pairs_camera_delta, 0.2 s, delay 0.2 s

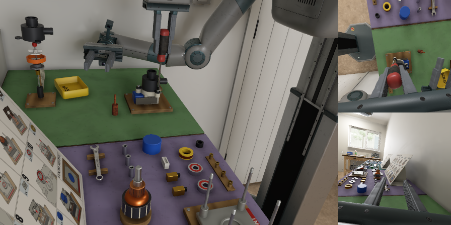R -218 -140 895, 5 49 -87, -99 -6 -9, 50. L -22 -197 919, -10 87 48, -94 7 -34, 29. Base. Camera 484, 10 -87 -48

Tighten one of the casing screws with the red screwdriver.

R: position x=+0 y=+0 z=+0 | L: position x=-1 y=-6 z=-3 rotation rx=+4.8 ry=-39.2 rz=-21.6 grip=-29 | base forward=+0 left=+0 turn_left=+0.0
